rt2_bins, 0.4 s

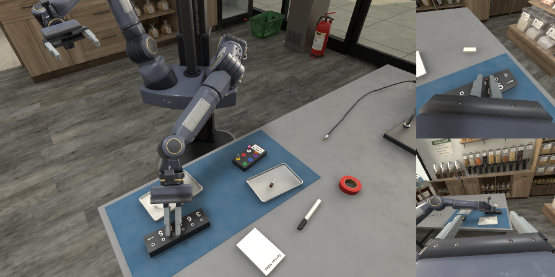R 443 -245 378, 64 74 -22, 75 -66 -3, 110. L 828 94 48, 78 12 -61, 15 -99 0, 15. Camera 1159 259 701, -73 -12 -68, -12 99 -4

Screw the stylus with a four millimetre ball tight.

0 128 127 128 128 128 128 0 128 126 129 129 127 190 235
